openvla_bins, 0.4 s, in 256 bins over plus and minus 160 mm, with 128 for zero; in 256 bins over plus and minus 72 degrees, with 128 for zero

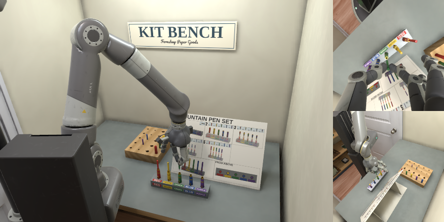R 54 210 1145, 3 86 51, -45 -44 77, 2, tips 0 -15 175, 30 95 176, 0 10 177, -30 98 175. Base. Camera 875, -6 -89 -45

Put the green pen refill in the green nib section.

128 136 131 130 128 129 0 128 128 128 128 128 128 128 128 128 128 128 128 128 128 128
